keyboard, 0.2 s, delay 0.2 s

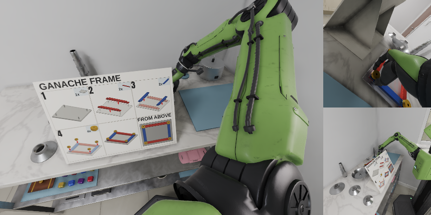R 44 453 500, 0 100 0, -95 0 -31, 13, tips 4 28 125, 26 66 126, 7 44 70, -10 42 62. Base. Head -38 48. Camera 493, 0 74 67, 100 0 0

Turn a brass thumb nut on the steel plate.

> x13 thumb 0 12 -2 index 1 -13 -2
